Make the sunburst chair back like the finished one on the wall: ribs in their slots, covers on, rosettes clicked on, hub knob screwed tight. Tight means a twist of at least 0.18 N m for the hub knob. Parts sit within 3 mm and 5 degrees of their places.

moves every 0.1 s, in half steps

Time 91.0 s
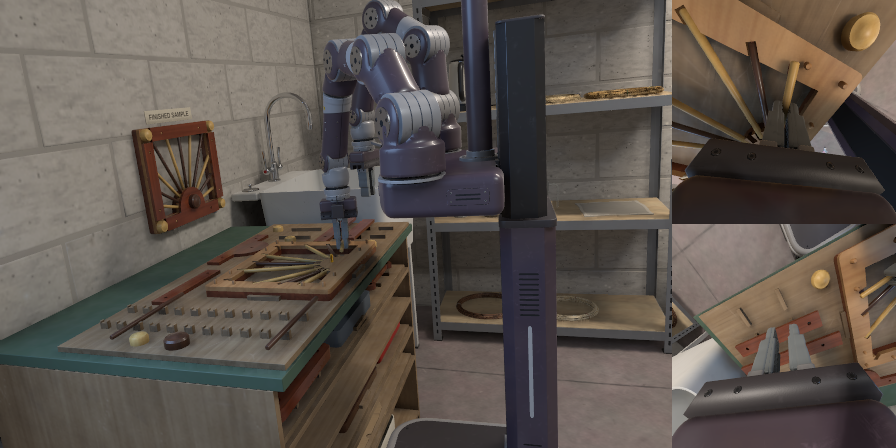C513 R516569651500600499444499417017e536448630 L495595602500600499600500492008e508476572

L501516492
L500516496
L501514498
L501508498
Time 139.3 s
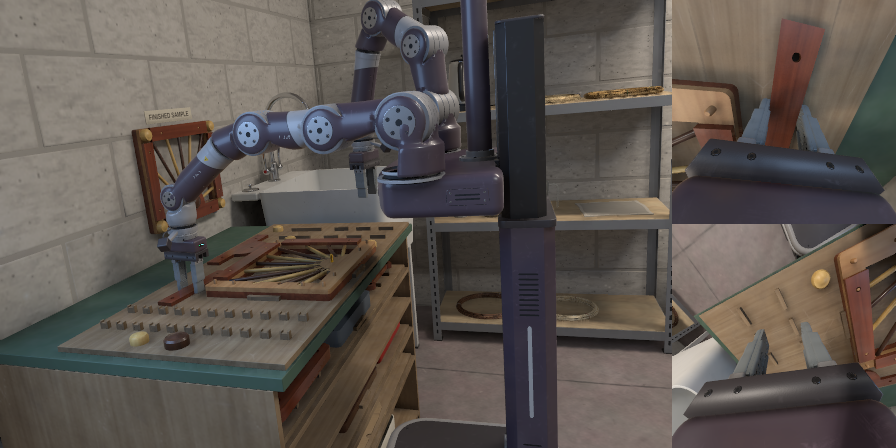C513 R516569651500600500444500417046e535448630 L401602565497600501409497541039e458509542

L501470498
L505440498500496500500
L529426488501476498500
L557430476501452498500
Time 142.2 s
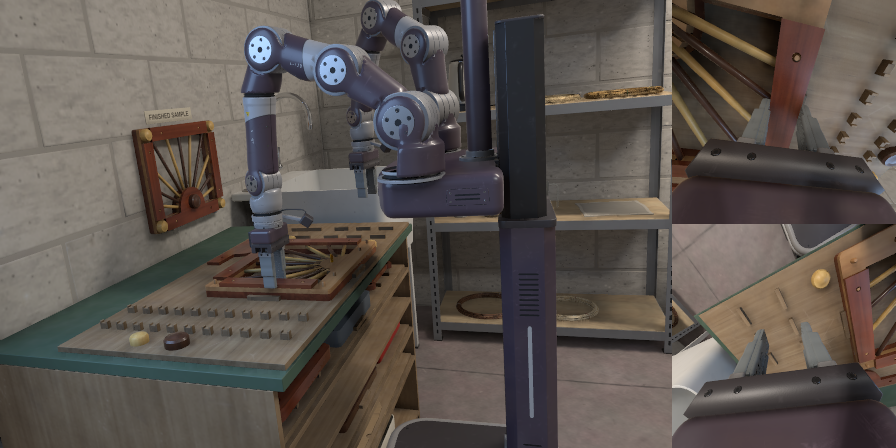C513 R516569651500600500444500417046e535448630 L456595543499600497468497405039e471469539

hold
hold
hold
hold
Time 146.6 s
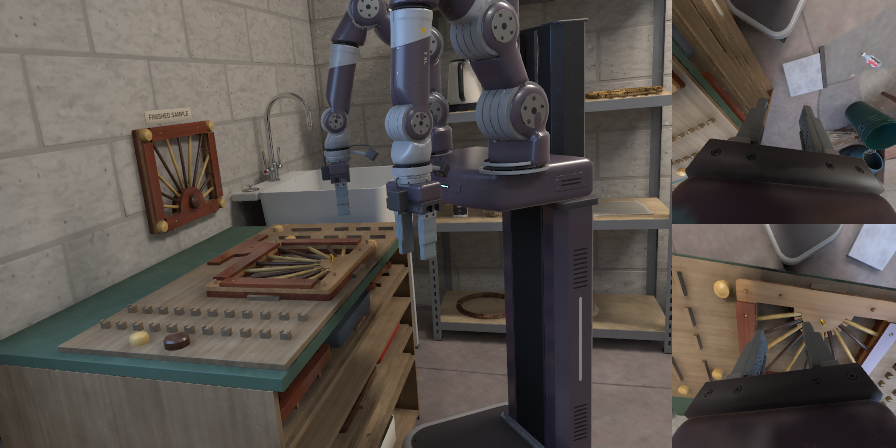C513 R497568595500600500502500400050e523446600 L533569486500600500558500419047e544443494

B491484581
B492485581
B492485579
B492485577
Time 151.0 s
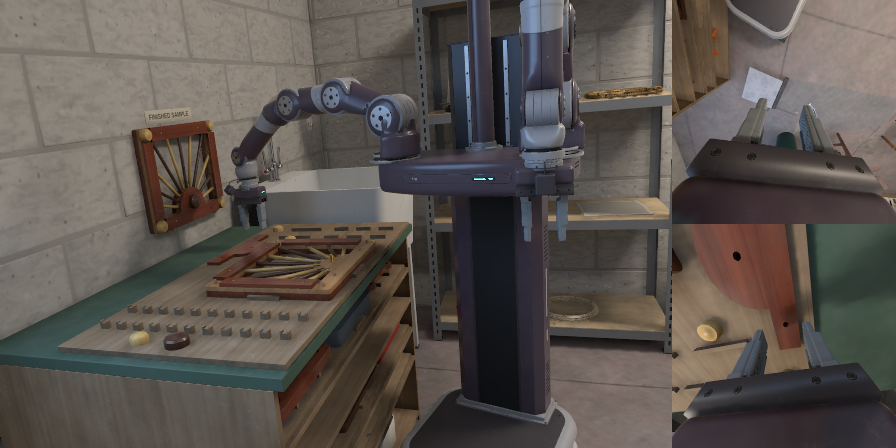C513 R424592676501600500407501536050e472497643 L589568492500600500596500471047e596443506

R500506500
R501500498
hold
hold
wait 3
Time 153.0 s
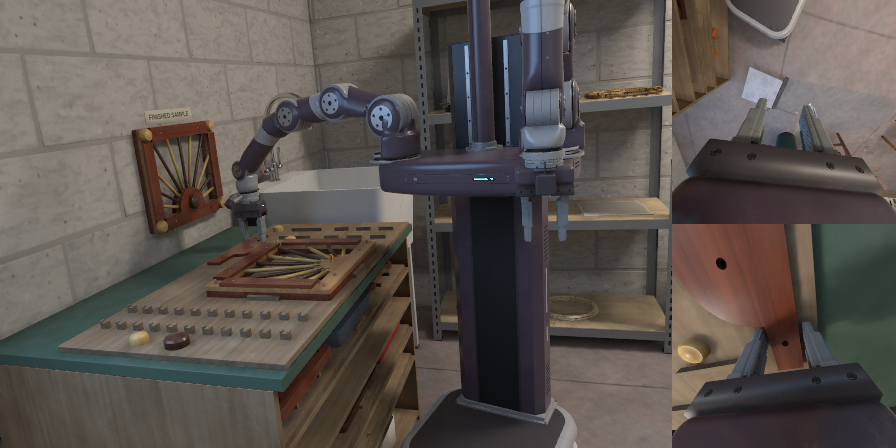C513 R423601675499600500407499536039e470505642 L589568492500600500596500471047e596443506

R503498499500500500460
R503498499500500500490
R500482500500500500490
R500456500500500500490
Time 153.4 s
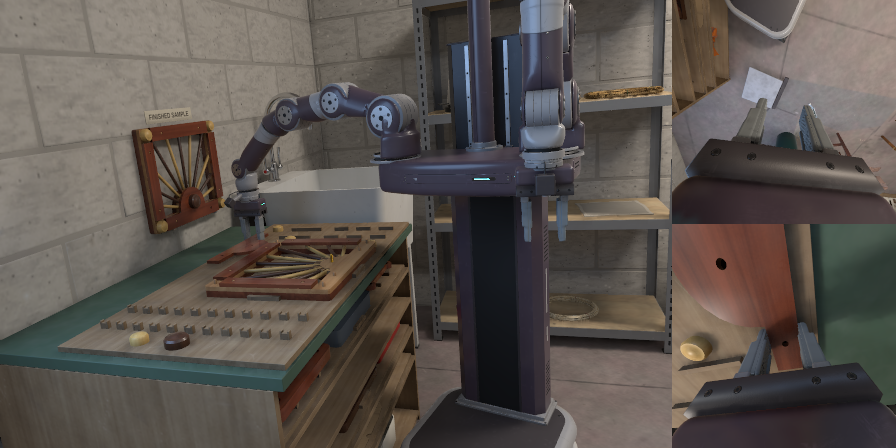C513 R423599675500600500407499536039e470504642 L589568492500600500596500471047e596443506

R508434486500490500500
R521424463500474500500
R536436437498454499500
R549468412498436499500
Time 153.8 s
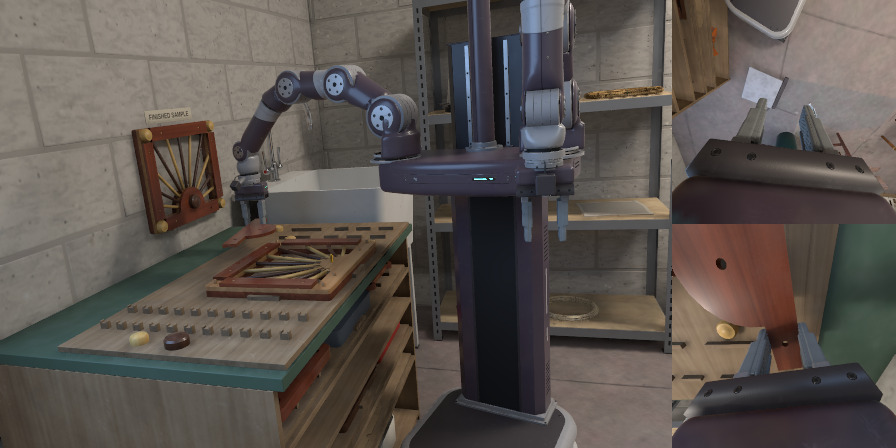C513 R428586665499600501400499510039e473486637 L589568492500600500596500471047e596443506

R557492398498426499500
R558498394496422498500
R559498392496422498500
R559498392498422499500
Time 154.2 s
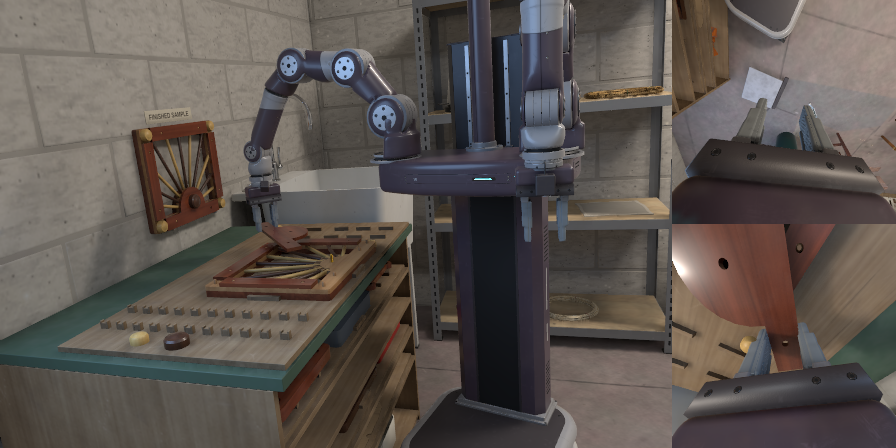C513 R441586642498600501412499453039e477473626 L589568492500600500596500471047e595443506

R559498392499420497500
R559498392499422497500
R559498392498422499500
R558498394496422498500
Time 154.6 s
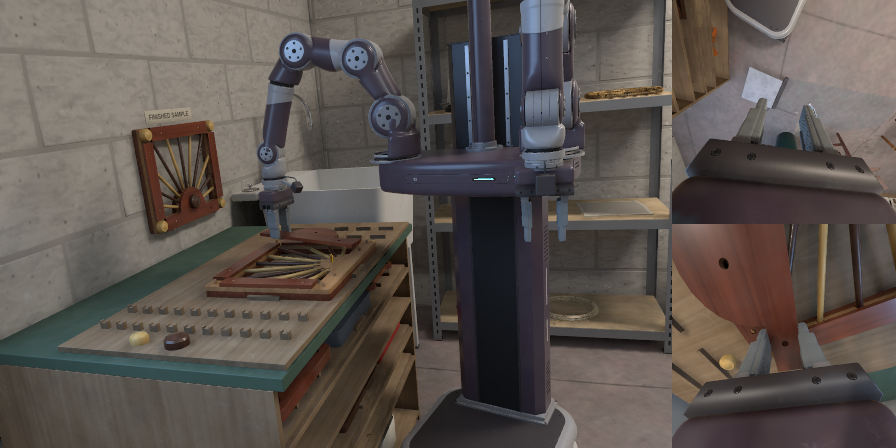C513 R453586618498600501454500411039e481465613 L589568492500600500596500471047e595443506

R560498395497422497500
R560498395499422497500
R558498394498422499500
R559500392498420499500
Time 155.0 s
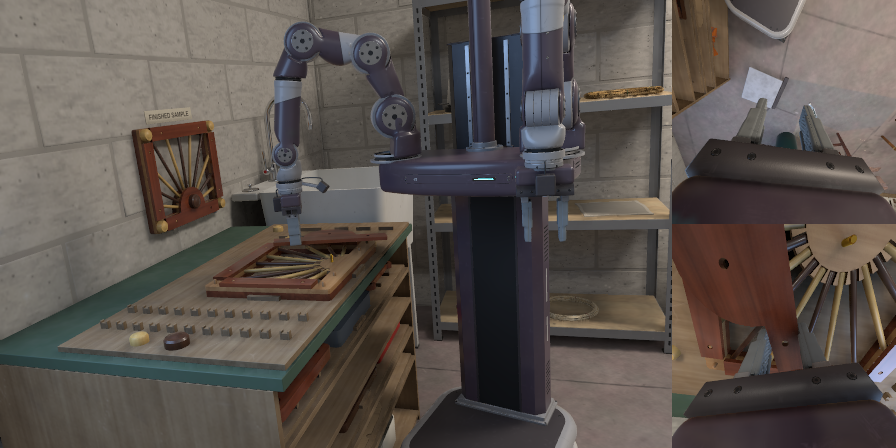C513 R466586595499600500512500401039e484461598 L589568492500600500596500471047e595443506

R561500393499420497500
R560498395499422497500
R559498397499422497500
R554498403499426497500
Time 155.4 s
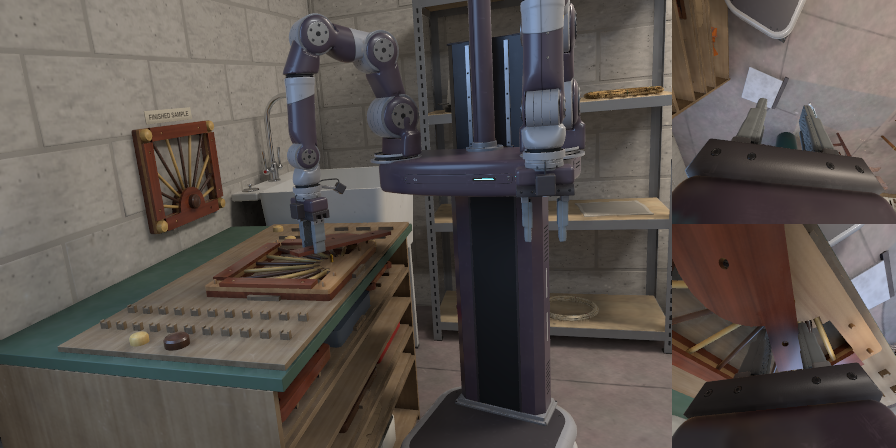C513 R479586572499600500566501425039e490460580 L589569492500600500596500471047e595443506

R549498412498432499500
R545498421498440499500
R538500433501452498500
R527504449501462498500
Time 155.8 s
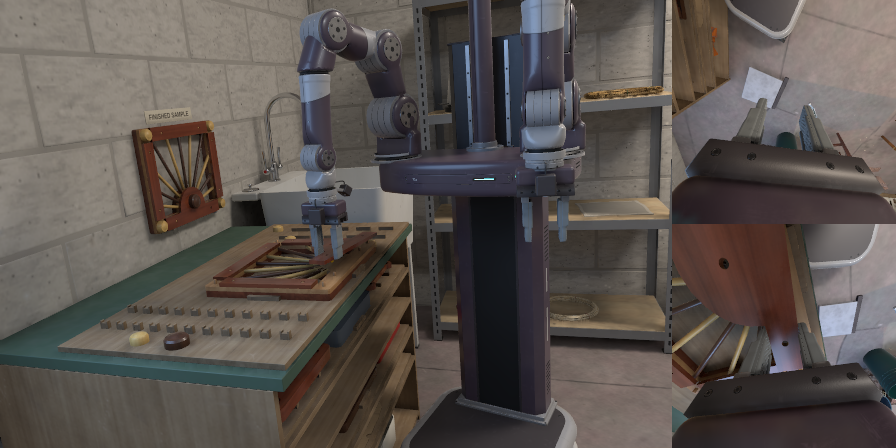C513 R487586556500600500591501458039e498461567 L589569491500600500596500471047e595443506

R518508466500474500500
R510512485498488499500
R503510497
R500504500
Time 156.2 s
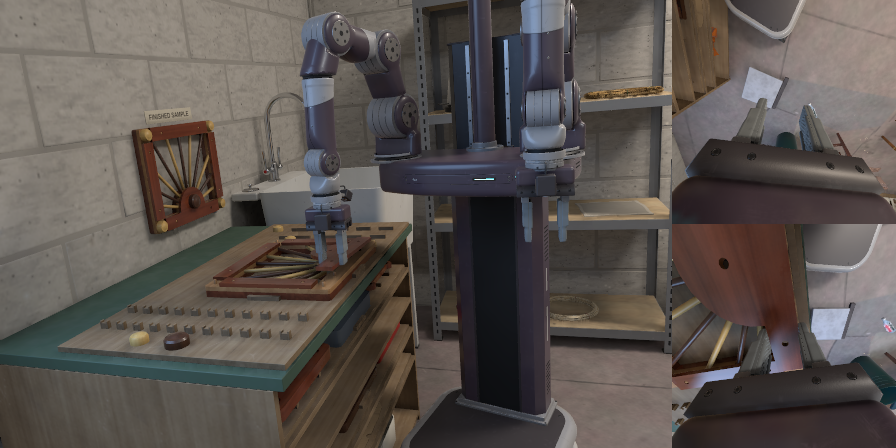C513 R489589553500600500594500465039e499463563 L589569491500600500596500471047e595443506

hold
hold
hold
hold
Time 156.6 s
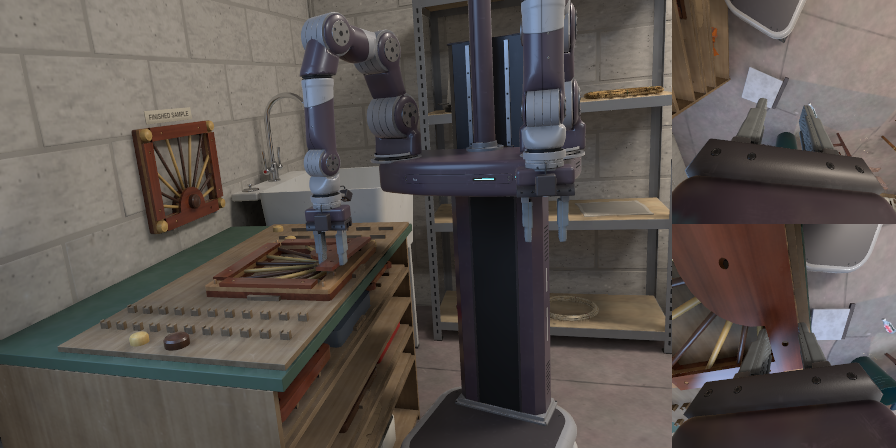C513 R489589553500600500594500466039e498463562 L589569491500600500596500471047e595443506

R503512497504498500500
R506526496509496499500
R506530496504498500500
R504528500
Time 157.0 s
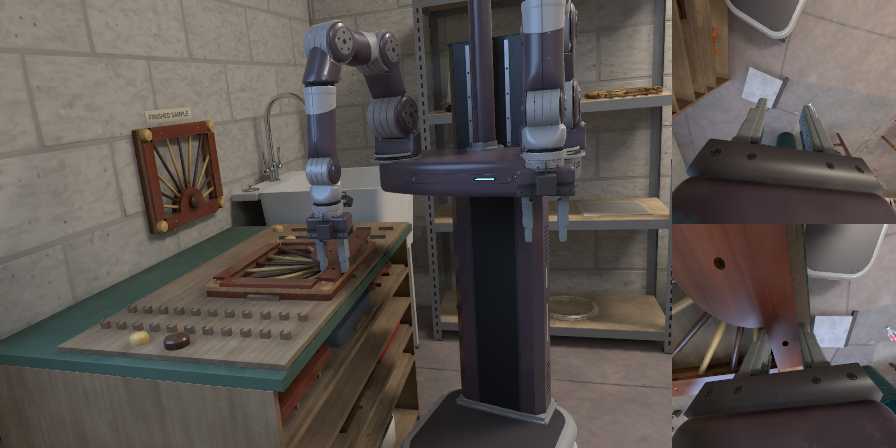C513 R490593552501600505594501467039e499468560 L589569491500600500596500471047e595443506

R502518501
hold
hold
R501500503503500499510
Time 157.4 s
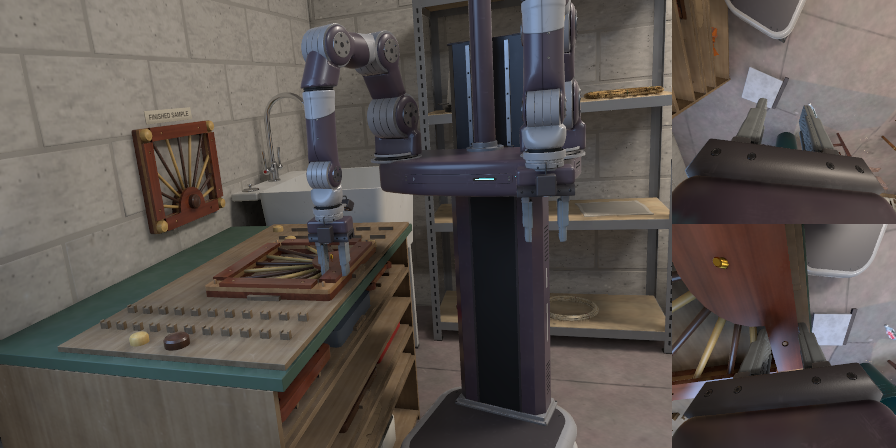C513 R490595552501600503594501467041e498469559 L589569492500600500596500471047e595443506

R499500502503500499508
hold
R501496503
hold
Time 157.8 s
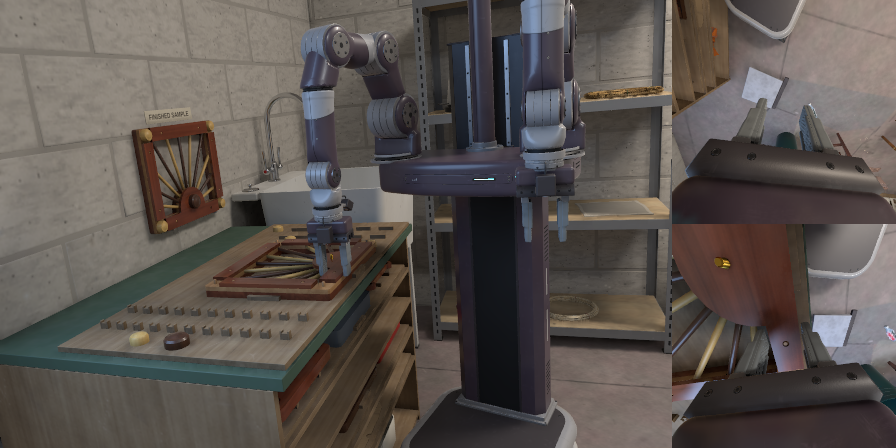C513 R490595552501600504594500467047e498469559 L589569491500600500596500471047e595443506

hold
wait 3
R501500503
hold
hold
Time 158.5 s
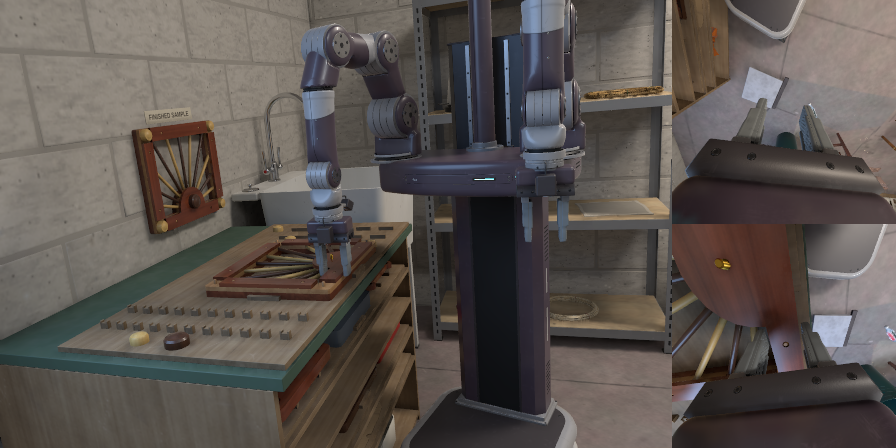C513 R490595552501600504594500467047e498469559 L589569492500600500596500471047e595443506

R501474503
R501446503
R502422501
R502408501500504500500
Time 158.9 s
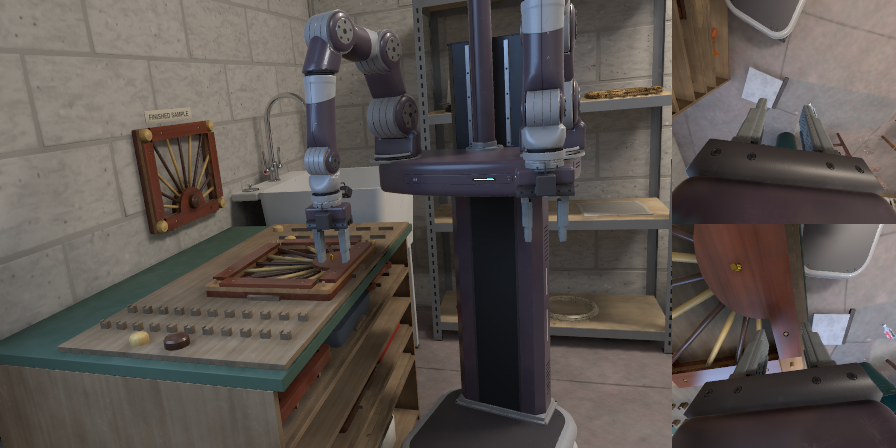C513 R490585552501600504594501467047e501460563 L589569491500600500596500471047e595443506

R508414507497526501500
R516430515497550501500
R517456518497560501500
R515480517497556501500
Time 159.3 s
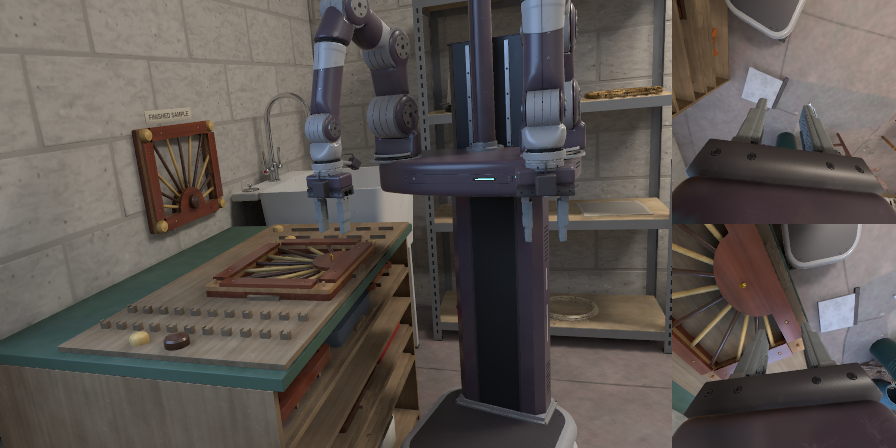C513 R492570555500600502580501440047e510448573 L589569492500600500596500471047e595443506

R511492511497544501500
R508496507497530501500
R506498507500516500500
R503498503500504500500
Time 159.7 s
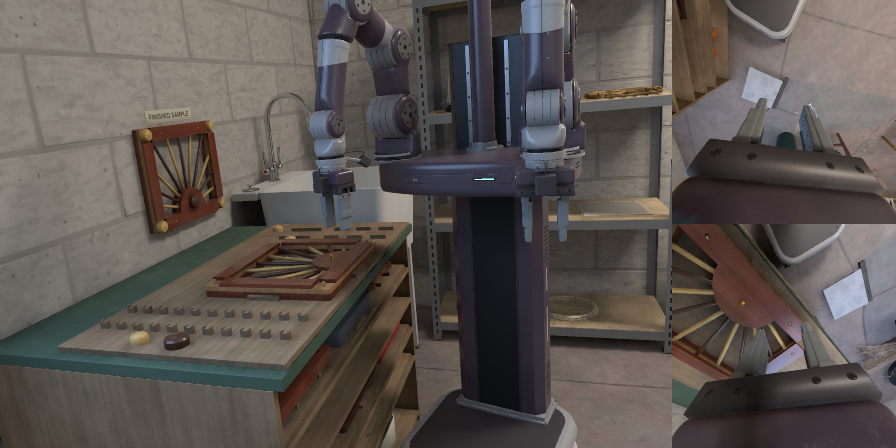C513 R494569556500600500563500422047e512447575 L589569492500600500596500471047e595443506

R500498500
hold
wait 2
B500500499
B500501493
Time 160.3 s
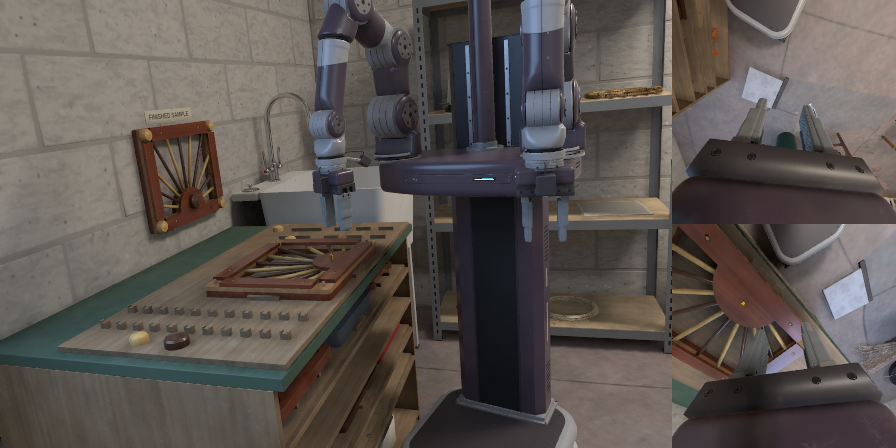C513 R494569557500600500563500422047e512447575 L589569491500600500596500471047e595443506

B499502485
B498503477
B498504470
B498505464
